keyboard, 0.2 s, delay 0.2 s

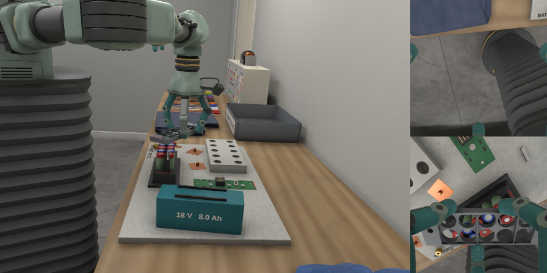R -37 229 770, 1 100 0, -89 1 -46, 61, tips 0 -37 146, 31 16 146, -39 21 147. L -212 48 1218, 0 100 0, 47 0 -88, 142, tips 0 82 147, 71 -41 147, -71 -41 147. Base. Camera 379, 2 30 95, 100 -6 0

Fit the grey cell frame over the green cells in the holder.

R> a8 f16 w8 q10 x15
